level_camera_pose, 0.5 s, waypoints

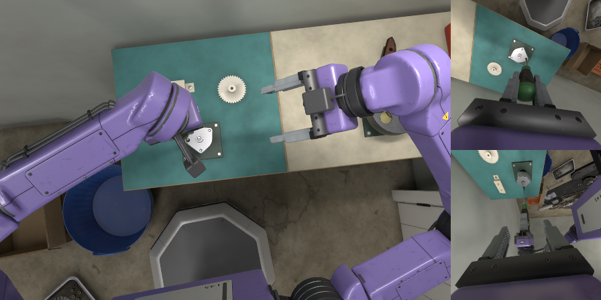R 79 604 115, -73 68 -8, 19 9 -98, 70. L -92 700 103, 1 100 0, -95 1 -33, 29. Camera 930, -1 100 9, 100 1 0
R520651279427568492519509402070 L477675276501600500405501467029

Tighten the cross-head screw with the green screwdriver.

L477674276500600500458500409019
